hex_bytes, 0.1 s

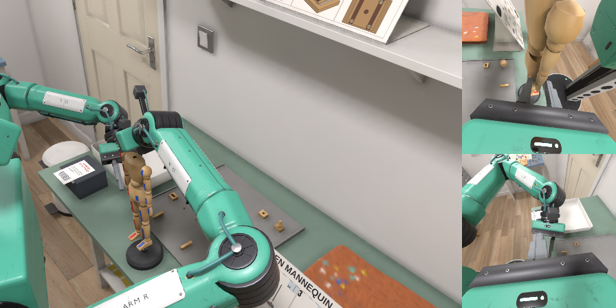R -234 616 874, -55 58 60, 74 0 68, 0. L -241 773 883, 30 60 -74, -92 -1 -38, 27. Base. Camera 1795, 3 60 80, 100 -5 0

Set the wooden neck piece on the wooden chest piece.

7FD7FE7C0805823806FFF7BB7F17A380F7F87FFC07800800800
